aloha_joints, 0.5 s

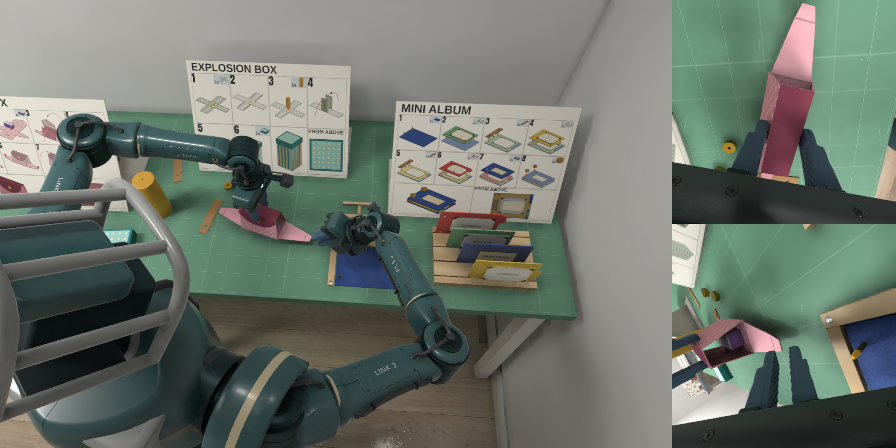R joints 63 40 -79 85 -68 55 24, 486 -71 52, -5 72 -69, 5 -69 -72, 13. L joints 94 25 -104 92 -87 78 -20, 476 86 99, 0 1 -100, -100 -7 0, 35. Torso joints 383. Base. Camera -4 -377 1056, 46 24 -85, 43 -90 -3
[1.640, 0.439, -1.823, 1.602, -1.513, 1.356, -0.349, 0.32, 1.099, 0.705, -1.386, 1.489, -1.179, 0.965, 0.413, 0.12, 0.383, 0.000, 0.000, 0.000]

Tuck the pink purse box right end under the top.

[1.664, 0.442, -1.806, 1.603, -1.490, 1.385, -0.355, 0.30, 1.100, 0.704, -1.386, 1.486, -1.181, 0.961, 0.419, 0.12, 0.383, 0.000, 0.000, 0.000]
